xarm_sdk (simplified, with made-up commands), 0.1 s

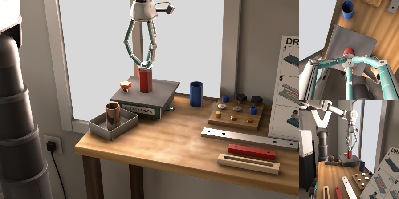R 344 269 162, 0 0 -100, -10 -100 0, 19, tips 0 -13 199, 13 9 199, -15 10 199. Camera 969 -990 777, -39 79 -47, 91 42 -3
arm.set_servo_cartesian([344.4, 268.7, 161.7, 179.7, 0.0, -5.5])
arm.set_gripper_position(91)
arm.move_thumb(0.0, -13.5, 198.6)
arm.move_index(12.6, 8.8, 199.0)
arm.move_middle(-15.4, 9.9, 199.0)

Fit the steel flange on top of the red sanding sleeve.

arm.set_servo_cartesian([343.5, 268.5, 150.9, 179.8, 0.0, -5.5])
arm.set_gripper_position(19)
arm.move_thumb(-1.0, -1.4, 194.7)
arm.move_index(-7.2, -0.4, 191.1)
arm.move_middle(6.3, -1.3, 190.1)
